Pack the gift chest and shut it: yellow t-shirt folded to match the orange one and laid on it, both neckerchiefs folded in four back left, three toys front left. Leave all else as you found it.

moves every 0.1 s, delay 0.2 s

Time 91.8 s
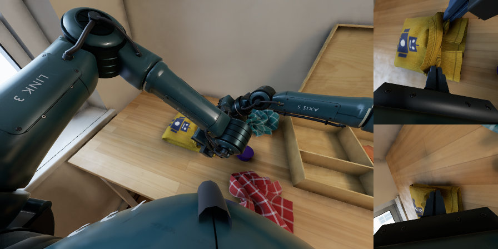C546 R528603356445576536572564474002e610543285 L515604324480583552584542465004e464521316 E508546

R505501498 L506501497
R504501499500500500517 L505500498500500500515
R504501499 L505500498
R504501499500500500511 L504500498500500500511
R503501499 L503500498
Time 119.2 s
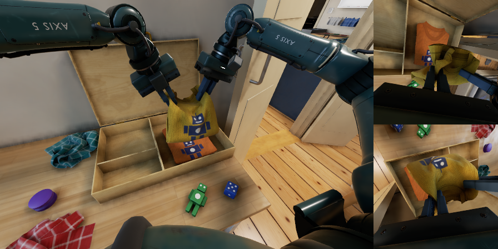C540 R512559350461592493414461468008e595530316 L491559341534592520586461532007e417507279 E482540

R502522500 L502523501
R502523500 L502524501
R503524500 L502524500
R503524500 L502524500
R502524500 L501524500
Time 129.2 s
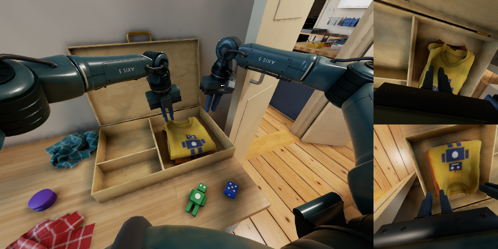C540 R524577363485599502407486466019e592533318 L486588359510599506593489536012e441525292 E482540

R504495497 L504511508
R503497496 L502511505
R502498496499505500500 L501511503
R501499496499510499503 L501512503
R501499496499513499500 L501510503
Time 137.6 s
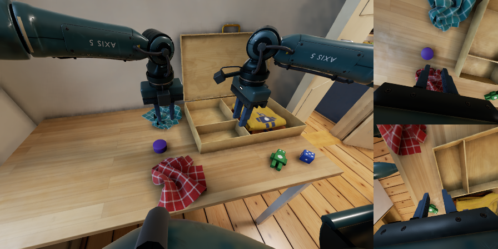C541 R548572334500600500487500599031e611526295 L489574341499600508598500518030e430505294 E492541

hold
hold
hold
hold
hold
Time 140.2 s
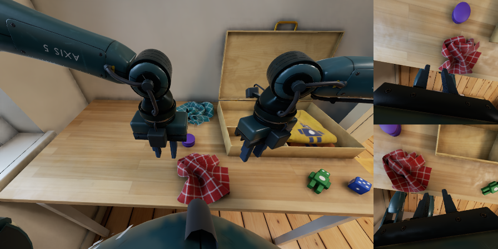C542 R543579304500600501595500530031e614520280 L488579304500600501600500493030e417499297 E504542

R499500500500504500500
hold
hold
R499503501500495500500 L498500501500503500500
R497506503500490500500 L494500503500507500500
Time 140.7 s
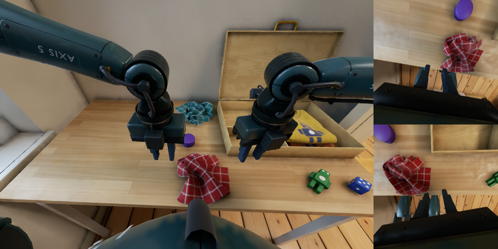C542 R542579304500600500598500518031e613520280 L487579303500600500600500492030e415499297 E504542

R495511506500488500500 L489499506500510500500
R493516508500487500500 L485497508500510500500
R492521509500487500500 L481496511500509500500e482504492
R491523510500488500500 L477496513500509500500
R491525511500488501500 L474496515500510501500
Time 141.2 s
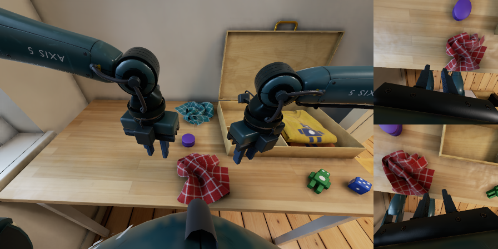C542 R540584306500600500593500536031e611522283 L482578306501600500598500478030e411502296 E504542

R490526511500488501500 L471496516500510500500
R491525510500488500500e490509511 L470495517500509500500
R493524508501488500500 L468495518500509500500
R495522506501488500500 L468495518500510501500
R496519504500489500500 L469495518500510500500
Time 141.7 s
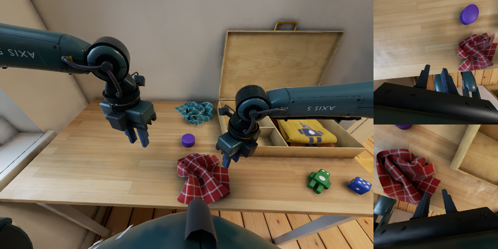C542 R535598312500600500583500556031e606528290 L467575314500600500592500462030e398507290 E504542

R498516502500493500500 L470495518501509500500
R500514501500497500500 L471495517501509500500e486507488
R500513500 L473495515500509501500e488505489
R500512500 L475496514500510501500e491505491
R500512500 L479497512500510500500
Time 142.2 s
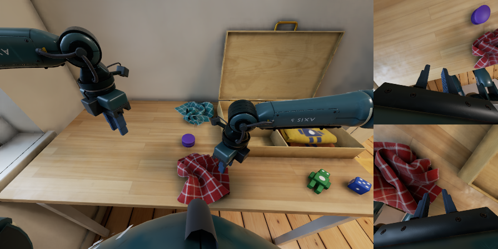C542 R534607313500600500575500567031e603533293 L451573323500600500584500446030e388513283 E504542

R500510500 L483497510500509500500
R500507500 L488498507500509500500
R500505500 L492499504501509500500
R500503500500500500497
R500503500500500500496 L499500501500502501500
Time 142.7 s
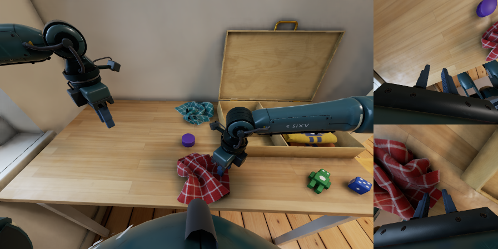C542 R534612313500600500575500567031e603536293 L442571329500600500574499432030e384515280 E504542

R500503500500500500509
hold
hold
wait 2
R500503499500500500496
R499503498500500500490
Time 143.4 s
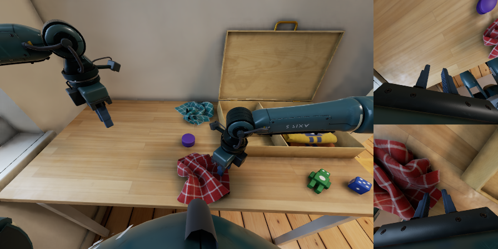C542 R534612314500600500575500567030e603536293 L441571329500600500571500430030e384515280 E504542

R499503498
R499503498499500500497
R498503497
R498503497500500500496
R498503497
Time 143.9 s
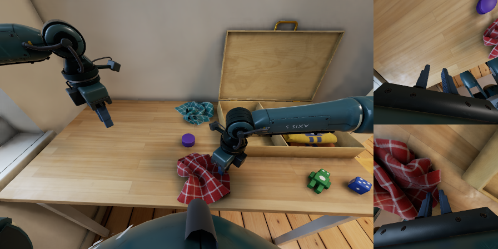C542 R533612313500600500575500566017e603536294 L441571329500600500571500430030e384515280 E504542

R498503498499500500497
R498503497499500500500
R498503497500500500495
R498503497500500500495
R499503498
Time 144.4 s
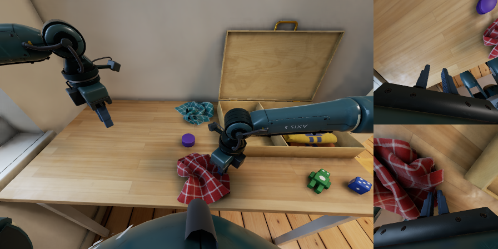C542 R532612312500600500575500566007e602536294 L441571329500600500571500430030e384515280 E504542

R499503498499500500495
hold
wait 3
R500500499
R500498499
R499493500
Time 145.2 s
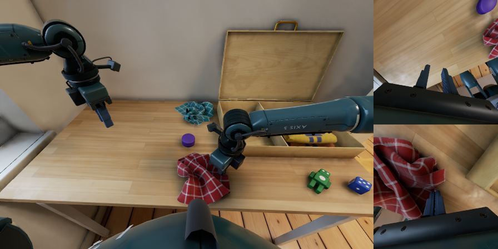C542 R531612312500600501575500567001e601536294 L441571329500600500571500430030e384515280 E504542

R498487500
R497483500
R497480500
R497478500e499486499
R497477501e498485499
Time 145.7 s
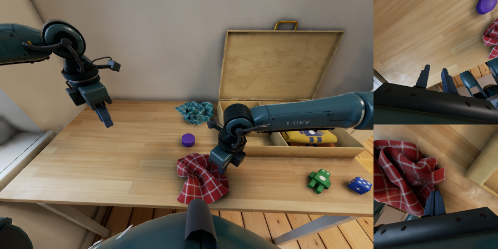C542 R531607311500600500575500567001e601534294 L441571329500600500571500430030e384515280 E504542

R496476501
R496476501
R496477500
R495477501
R495477501502500500500
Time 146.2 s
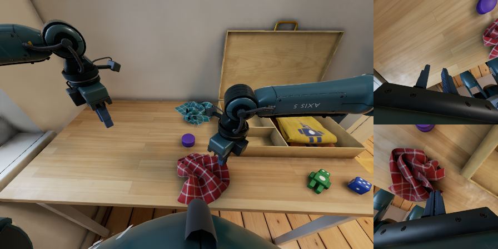C542 R529595312500600500575500567001e601527294 L441571329500600500571500430030e384515280 E504542

R494476502503500501500
R493474502503500502500
R491472503503500502500
R490470504504500502500
R489469504504500502500
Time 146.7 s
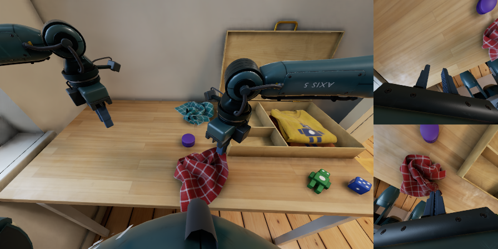C542 R526582312499600503575499567001e599521293 L441571329500600500571500430030e384515280 E504542

R488468505503501502500e491481498
R488467505503500501500
R488467505504500501500
R488469505504500502500
R488470506504500502500
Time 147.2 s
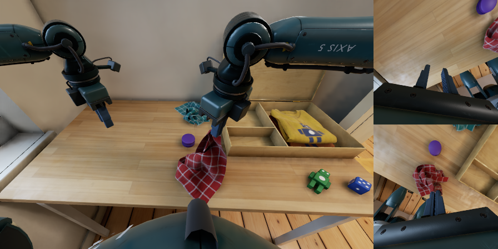C542 R520565314495599510575497566001e596513292 L441571329500600500571500430030e384515280 E504542

R488472505503500502500
R489474505503500502500
R491477505504500501500
R492480504504500501500
R493484503504500502500
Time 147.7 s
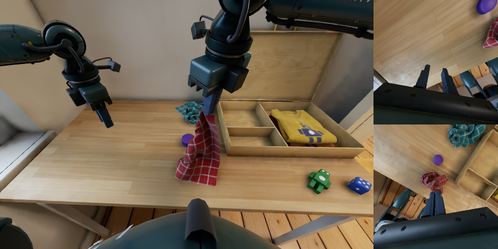C542 R514549317492598516575495566001e590506291 L441571329500600500571500430030e384515280 E504542

R495489502503500502500
R497493502503500502500
R499496501
hold
R500500500501500500500
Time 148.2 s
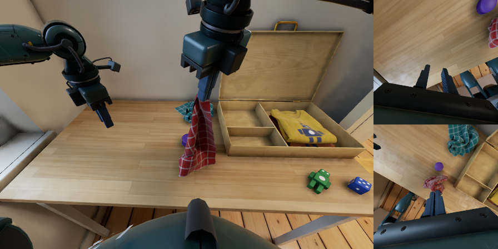C542 R511542318489597522575493565001e588503290 L441571329500600500571500430030e384515280 E504542

hold
hold
hold
hold
R500498500 L500498500
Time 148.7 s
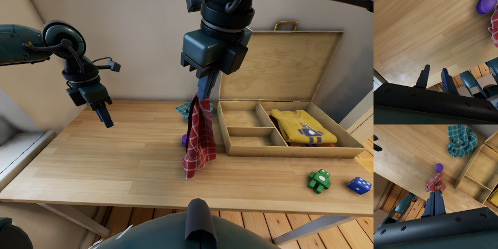C542 R510541319489597524575493565001e589502290 L441571329500600500571500430030e384515280 E504542

R500493500e500491499 L500493500e500493500
R500486500e500484499 L500486500e500485500
R500480500e500479499 L500480500e500479500
R500476500e499478499 L501475500e500478499
R500475500e499478499 L500475500e500479500
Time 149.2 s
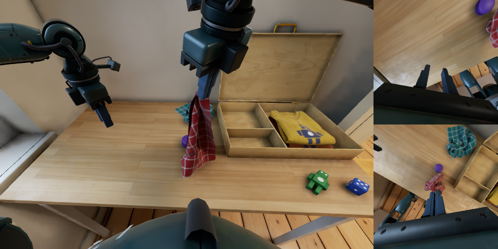C542 R510541319489597524575493565001e589502290 L441571329500600500571500430030e384515280 E504542

R500477499e500479500 L500478500e500480500
R500480500e500480500 L500480500e499480500
R500480500e500480500 L500480500e500479500
R500480500e500480500 L500480500e500479499
R500481500e500480500 L500481500e500480500
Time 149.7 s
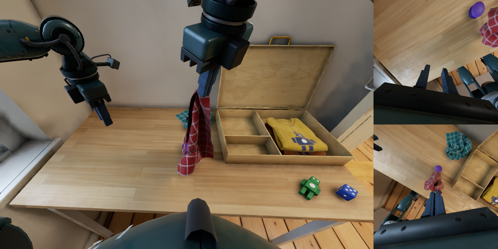C542 R511540318489597524575492565001e588501289 L441569329500600500571500430030e384515280 E504542

R500480500e500480500 L500480500e499480500
R500479500e500479500 L500479500e499480500
R500480500e500479500 L500480500e500480500
R500480500e500479500 L500480500e500479500
R500481500e500480501 L500481500e500479500
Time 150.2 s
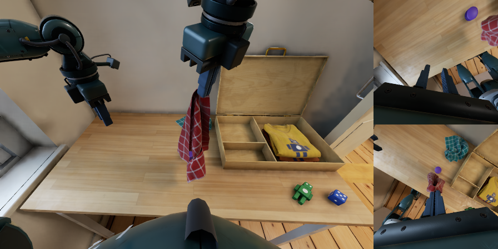C542 R511539318489597524575493565001e588501289 L441569329500600500571500430030e384515280 E504542

R500484500e501481501 L500484500e499480500
R500491500e501488501 L500492500e499487500
Re500495500
hold
hold
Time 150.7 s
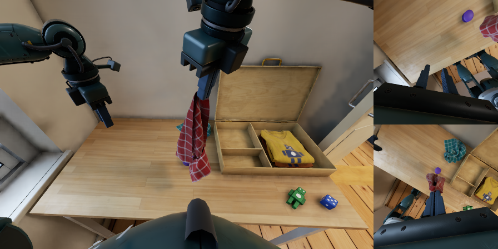C542 R510541319489597524575493565001e589502290 L441571329500600500571500430030e384515280 E504542

R500499500
hold
hold
hold
hold
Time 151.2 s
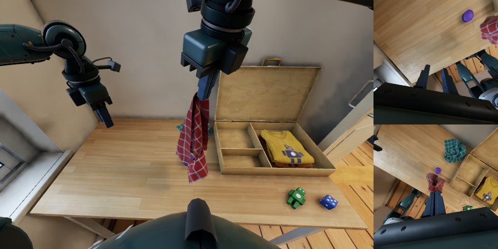C542 R511541319489597524575493565001e589502290 L441571329500600500571500430030e384515280 E504542

hold
hold
hold
hold
hold
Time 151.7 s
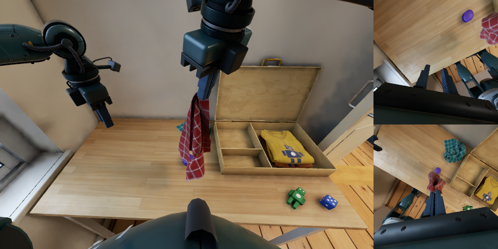C542 R511541319489597524575493565001e589502290 L441571329500600500571500430030e384515280 E504542

hold
hold
hold
hold
hold
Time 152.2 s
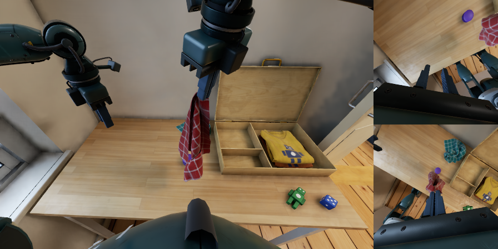C542 R511541319489597524575493565001e589502290 L441571329500600500571500430030e384515280 E504542

hold
hold
hold
hold
hold
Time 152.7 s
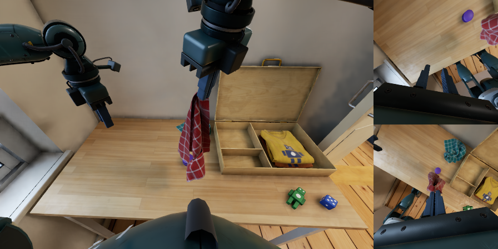C542 R511541319489597524575493565001e589502290 L441571329500600500571500430030e384515280 E504542

hold
hold
hold
hold
hold
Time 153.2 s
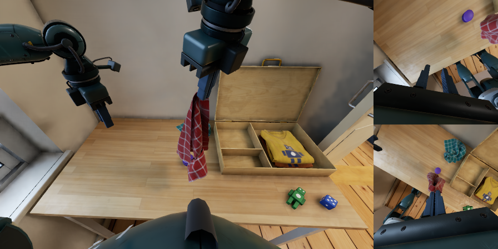C542 R511541319489597524575493565001e589502290 L441571329500600500571500430030e384515280 E504542

hold
hold
R500500500499506502500 L500500500501501498500
R499500501498513503500 L501500500503503496500
R499500503498516504500 L502501499504504495500
R498500504498516504500 L503502499504504495500
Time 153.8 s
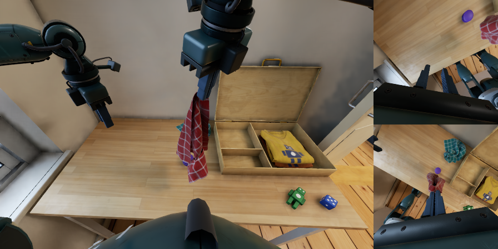C542 R510541319489597524577494563001e589502289 L441571329501600501571500430030e384515280 E504542

R498500505498516505500 L504503499504503495500
R497500505498515505500 L504504499504503495503
R496500506498516504500 L505504499504504495500
R495500507498516504500 L505504499503504495500
R495500508499516504500 L506504499503503495500
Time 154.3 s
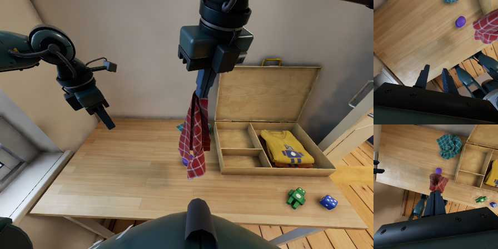C542 R509541321487596523592503539001e588501289 L443572329510599508566499425033e380519276 E504542

R496500508499515504500 L506505499504503495500
R495499509498515505500 L507506498504504496500
R495499509498516505500 L507506498504503496500
R495500510498516504500 L508506499504503495500
R495500510499515504500 L508506499504503495500
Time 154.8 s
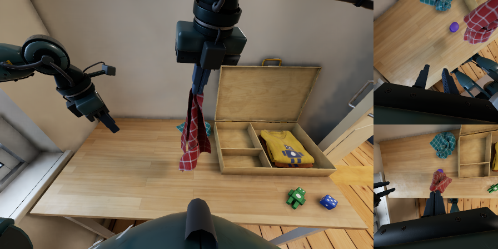C542 R507541325487596524599511510001e585500290 L446575328519597513561499421033e377523273 E504542

R494500510499515504500 L508506499503504495500
R495500509498516504500 L508506499503504495503
R495500509498516505500 L508506499504503495500
R495500509498516505500 L507506499504503495500
R495500509498516504500 L507505499504503495500
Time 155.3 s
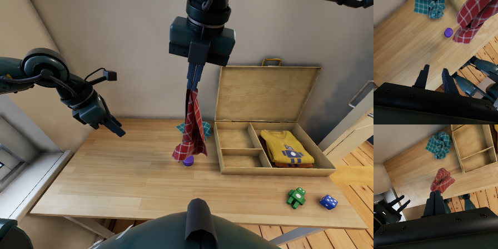C542 R504541330486596524596519481001e582499291 L450578327529594518555499417034e376526271 E504542

R495500509498515504500 L507505499503503496500
R495500509499515505500 L508506499503503496500
R496500509499515505500e495496499 L508507499503502495500
R496500509499516505500 L509507499502502495500
R495499509498516505500 L510507499502502496500
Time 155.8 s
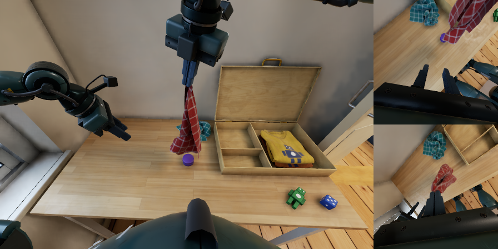C542 R502541335485596525585526454001e578499292 L454581327537590522551500414036e374529269 E504542

R495500511498515505500 L511507500502502496500
R495500511499515505500 L511508500502501495500
R494500511499515505500 L511509499503501495500
R494500511498515505500 L511509499503502496503
R495501512498516505500 L511508499502502496500
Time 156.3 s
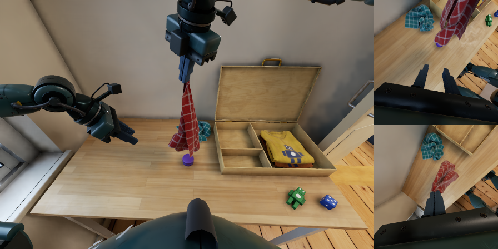C542 R499541340483595527566531432001e575498292 L460585326546586524548499412036e374531269 E504542

R495500511499516505500 L512508500502502496500
R495500510499515505500 L511508499502501495500
R495499510499515505500 L511508499502501495500e501500503
R495500510498515505500 L510508499502501495500
R496500509498515505500 L510506499503502496500
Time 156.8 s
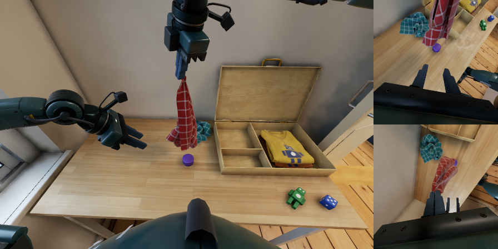C542 R496541346483594529541534415001e571498293 L466590326553581526545499411039e374533271 E504542

R497500509499516505500 L508506499503502496500
R496500508499516505500 L508506499503502496500
R497500506499515505500 L506505500502501495500
R498500505498515505500 L505504500502501495500
R499500503498516505500 L503503500502502496500
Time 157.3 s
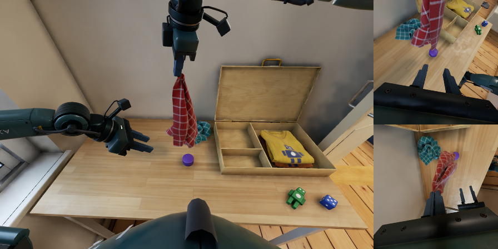C542 R494541351482593531512534407001e567498294 L471593325560575528542500409039e375534272 E504542

R499500502499515505500 L502502500502502496500
R499500501499509503500
L500500500501500499500
R500500500500500500500
hold
